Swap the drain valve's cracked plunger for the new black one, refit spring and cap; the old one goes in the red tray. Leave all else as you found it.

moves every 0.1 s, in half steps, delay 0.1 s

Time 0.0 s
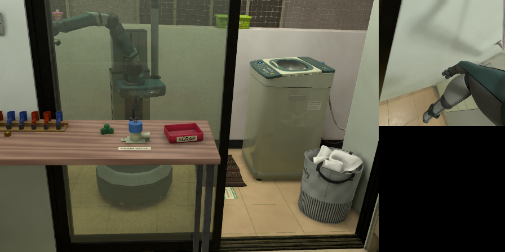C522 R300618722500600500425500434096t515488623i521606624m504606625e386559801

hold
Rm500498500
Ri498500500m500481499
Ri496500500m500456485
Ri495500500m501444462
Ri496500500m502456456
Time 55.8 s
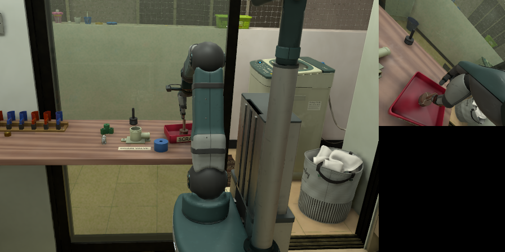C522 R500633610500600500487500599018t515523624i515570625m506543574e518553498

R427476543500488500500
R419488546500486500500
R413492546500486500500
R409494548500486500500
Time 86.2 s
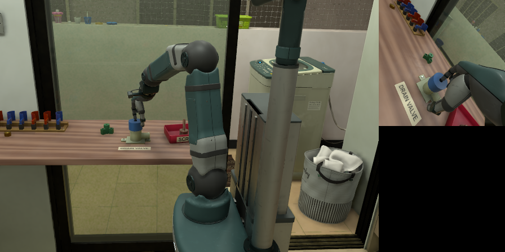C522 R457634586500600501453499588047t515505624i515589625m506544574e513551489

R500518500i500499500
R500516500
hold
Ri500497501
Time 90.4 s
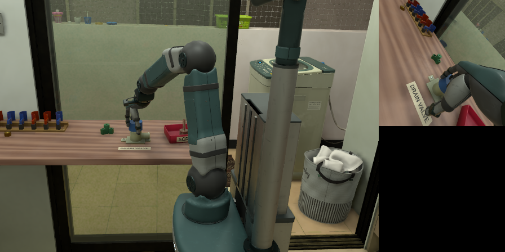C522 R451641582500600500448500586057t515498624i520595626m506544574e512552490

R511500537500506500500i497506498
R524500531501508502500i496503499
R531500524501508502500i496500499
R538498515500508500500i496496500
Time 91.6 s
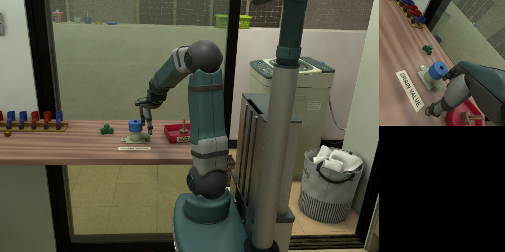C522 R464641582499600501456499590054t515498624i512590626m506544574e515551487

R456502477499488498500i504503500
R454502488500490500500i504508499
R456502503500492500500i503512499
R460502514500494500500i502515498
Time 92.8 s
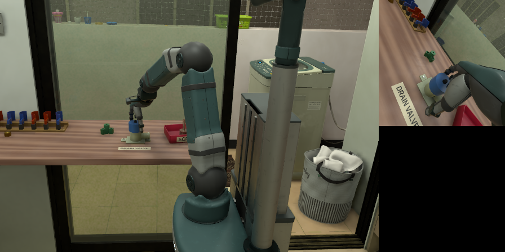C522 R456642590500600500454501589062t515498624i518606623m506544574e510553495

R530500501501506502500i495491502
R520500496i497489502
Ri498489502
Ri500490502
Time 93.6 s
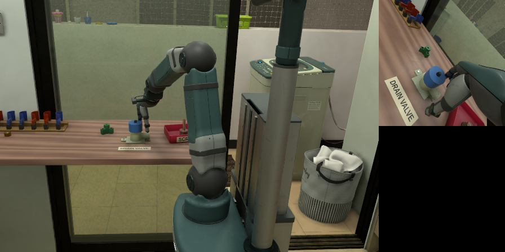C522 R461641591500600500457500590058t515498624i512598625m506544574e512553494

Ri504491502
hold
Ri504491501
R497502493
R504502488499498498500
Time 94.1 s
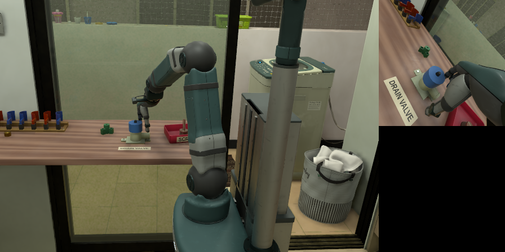C522 R461641591499600500457499590057t515498624i514597625m506544574e512553494

R510502481
R511502469500500500500i504492502
R510502466
R512502476
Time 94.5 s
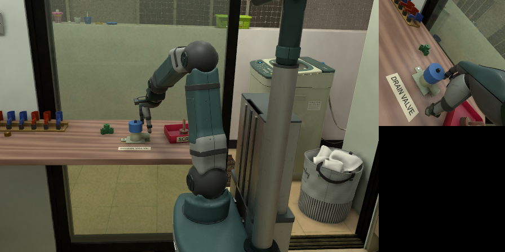C522 R464642589499600500458499591056t515498624i514595625m506544574e513552491

R510504494499500498500
R495502524i502499500
R477500544i499504499
R456502541500496500500i498507499
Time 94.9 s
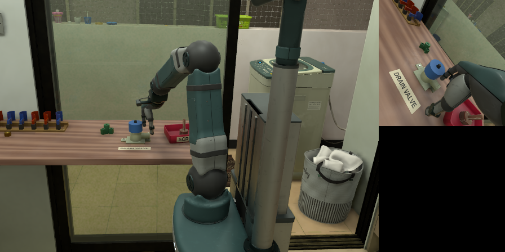C522 R465642588500600500459499591053t515498624i518588627m506544574e514552490

R446500531502490499500i498509498
R450500514505478491500i499508498
R461502501510464483500i499503499
R474500495517458478500i499500500
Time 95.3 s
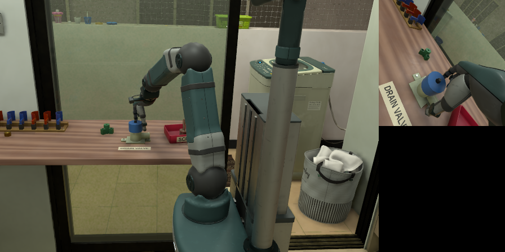C522 R456642595503600502451500587057t515498624i516596625m506544574e509554498

R481500495521454477500
R487500494523454476500
R490502496524458479500
R491502495522468485500
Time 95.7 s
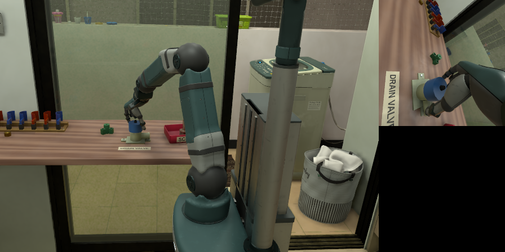C522 R452642595517597520425500566057t515498624i515596625m506544574e507555498

R494502496515478490500
hold
R500500500502498499500
R500498500
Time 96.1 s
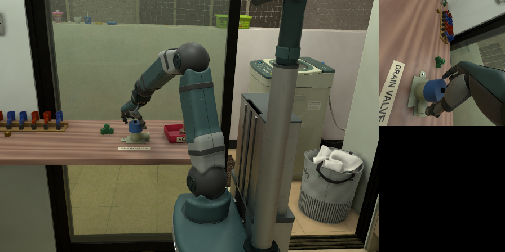C522 R451642595521592534415500552057t515498624i515596625m506544574e507554497

hold
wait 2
Rt500513500i500487500
hold
Rt500512500i501488500
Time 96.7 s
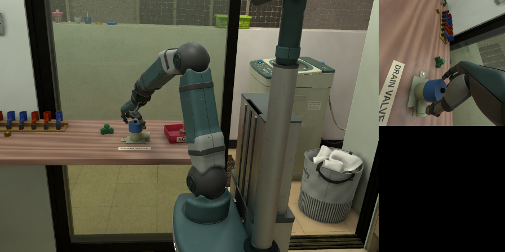C522 R451642595521592534415500552048t515503624i515589625m506544574e508554497

Rt500511500i501488500
Rt500511500i500488500
Rt500499500i500495500
Rt500506500i500495500m500500499
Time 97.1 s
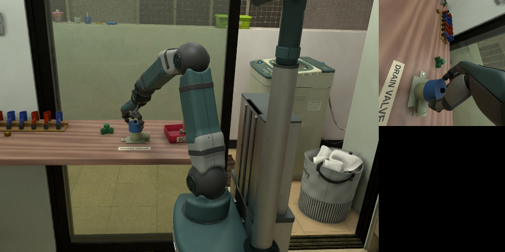C522 R451642595521592534415500552036t515510625i515579626m506544574e508554496

Rt501514498i501488498m501500497
Rt501520497i502483497
Rm500500497
R501500502496504502500t502521497i502481497m500500497
R501500502490512506500t501521497m500500497
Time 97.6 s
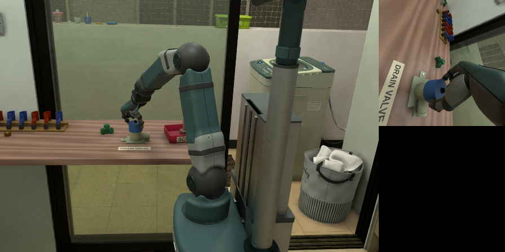C522 R451642595521592534415500552034t515512624i516578625m506544570e508554497

R502498504484524513500m500500497
R503498507478536520500m500500497
R503498507475544523500
R505500507476546525500t503521497m500500497
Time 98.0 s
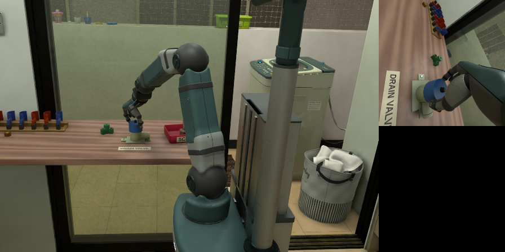C522 R451642595513598514431499572034t514512624i516578625m506544566e507555499

R505500507478546526500
R506500504481546527500
R508500503484548530500m500501498
R507500501487548531500
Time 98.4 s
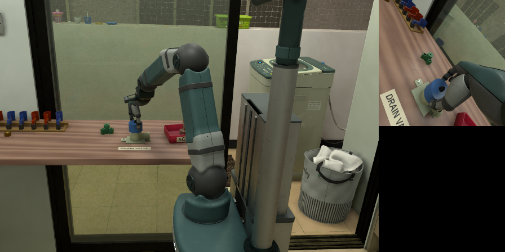C522 R452642595497600499456500590034t514512624i516578625m506544564e507555500

R506502500490540528500
R504502500494530522500
R502500499497520514500
R502500499
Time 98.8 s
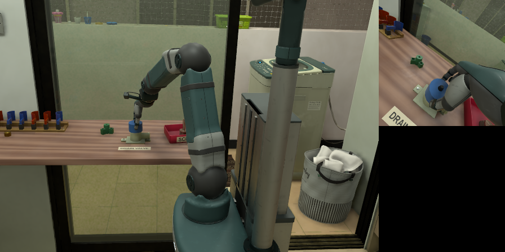C522 R452642596478597496482500598034t514512624i516578626m506545563e509554499

hold
hold
hold
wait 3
R499500498500506504500t504529494i502472493
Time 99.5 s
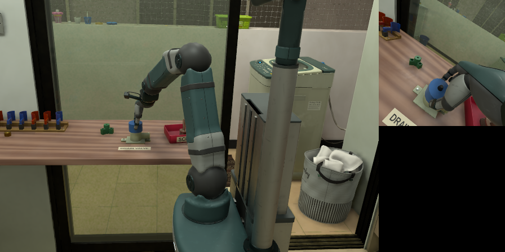C522 R452642596476597496484500599034t515512624i516578626m506545563e509554498

R499500498498512512500t505533493i503469492
R502500499498518516500t504534492i503468491
R504500498497522520500
R501502497499520518500
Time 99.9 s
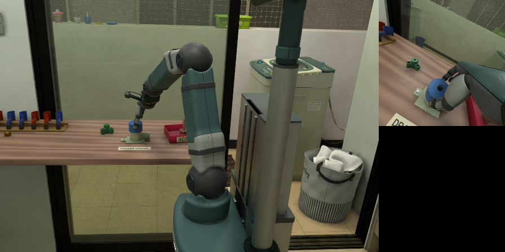C522 R452642596466594499497500600034t516513624i515578625m506545563e510554497

R501500497499514513500
hold
hold
hold
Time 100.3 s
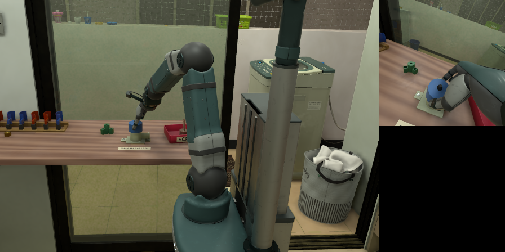C522 R452642596460592501503500600034t516513624i515578625m506545563e510554496

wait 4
R499500498498506505500
R499500498496512510500
R501502497495518515500
R501502497495522519500
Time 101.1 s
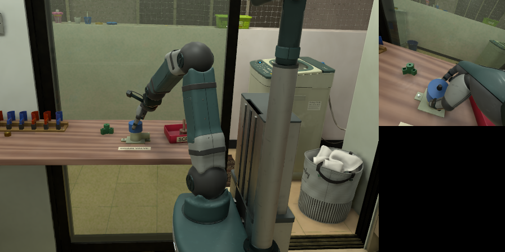C522 R453642596454589503510502599034t515513624i515578625m506545563e510553496

R501502497494520517500
R501502497494514513500
R499500498497508508500
hold
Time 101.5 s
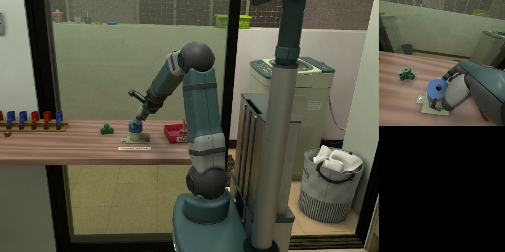C522 R453642596447584506520506598034t514512624i516577625m506545563e511553495

R497500497
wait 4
Rt502518498i501484497
Rt500501500i500499500
Rt500498500i500502500
Rt500497499i500504500
Rt500492499i499511500m500499503
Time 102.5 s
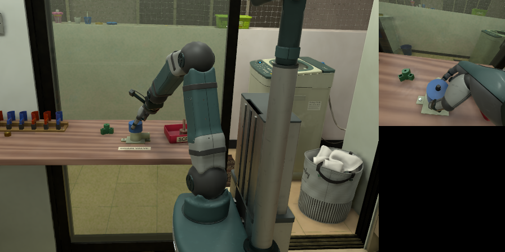C522 R453642596446584506521506598038t514509625i516579625m506545563e511553495

Ri499512500m500499506
Rt501497500i500507500
Ri500501500m500500506
R497500499498496496500t501503501m500500506
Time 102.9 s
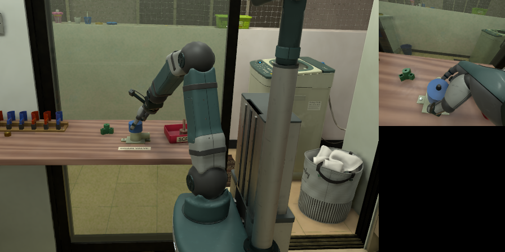C522 R453642595446584506521507598049t514503624i515590625m506544568e511553495

R498498501498490490500
R496498502498480479500m500500503
R495498504498468468500
R493498505498460464500
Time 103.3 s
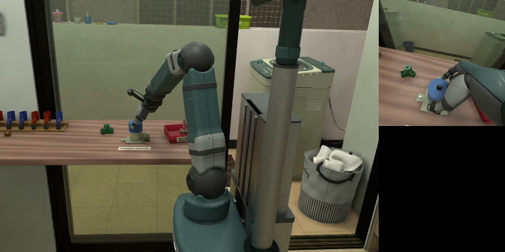C522 R452642595453588501513506599046t515505625i515588625m506544573e510553496

R493498503500456463500
R492498501505452465500
R491498499508450467500
R493498499511450468500
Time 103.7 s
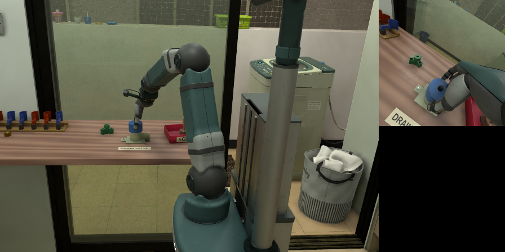C522 R452642596484598491477505597045t516506625i515588625m506544574e507555501

R492498497514450471500
R491500495517448472500
R494500496519448473500
R494500496523450476500
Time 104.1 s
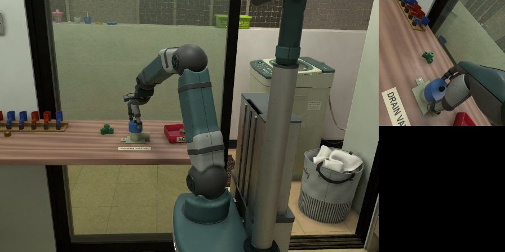C522 R451642595509600501443504582045t516506625i515588625m506544574e506556501

R495500493523454478500
R497500493520462481500
R498502494516472487500
R498502496510484492500
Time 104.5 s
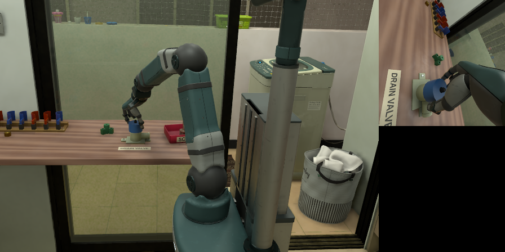C522 R451642595520596520422503563045t516506625i515588625m506544574e506555499

hold
R500500500502498499500
hold
hold
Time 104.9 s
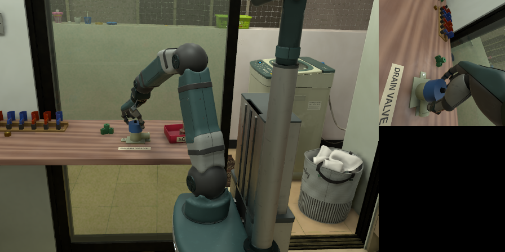C522 R451642595522594526417504556045t516506625i515588625m506544574e507555498

Rt500510500i500488500
hold
Rt500509500i500489500
Rt500498500i500496500
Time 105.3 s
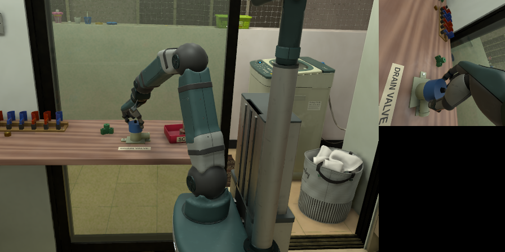C522 R451642595522594526417503556036t515511625i515580626m506544574e507555498

Rt500505499i500493499m500500499
Rt500512499i501487498m500500497
Rt501519498i502482497
R500498500m500500497
R500498500497506503500t501520497i502481496m500500497
R501498502492514507500m500500497
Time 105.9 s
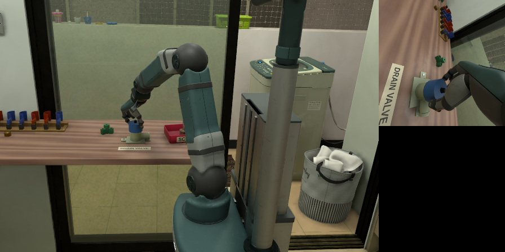C522 R451642595521594525418503558034t515512625i515578625m506544570e507555499

R502498504486524514500t502520497m500500497
R502498506482536520500m500500497
R504498505481542523500
R506498504482544525500m500500497
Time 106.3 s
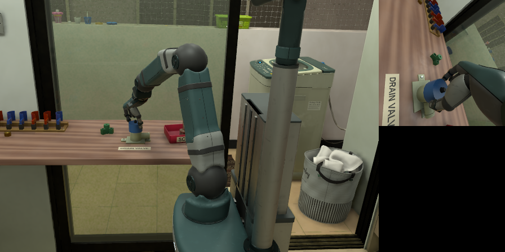C522 R451642595514598511432501573034t514511624i515578625m506544567e506555500

R506498504486540525500
R505498502490530519500
R503498501496518512500t504519498m500501498
hold
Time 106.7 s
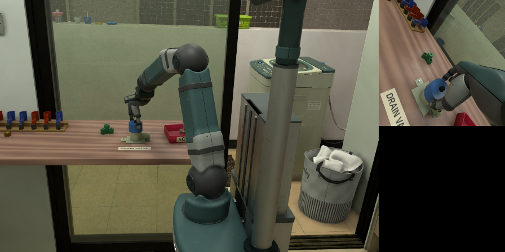C522 R452642595500600499453501588034t514512624i515578625m506544564e507555500

R500498500501502502500
hold
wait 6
R499496498
hold
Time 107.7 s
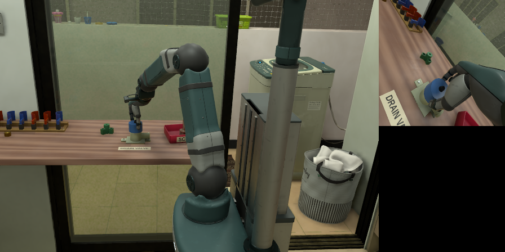C522 R452642596499600499454500589034t515512624i515578625m506545563e507555500

hold
R499496498500506504500t504528495i503472494
R500498500497512508500t504532493i503468492
R502498499496518512500t505533493i504467491
R502498499495522515500
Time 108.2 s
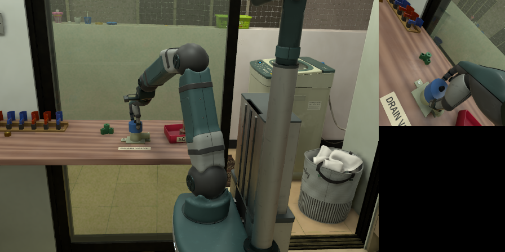C522 R452642596496600498458500591034t515512624i515578625m506545563e507555500

R502498499494520513500
R502498499497514510500
R499498498500508506500
hold
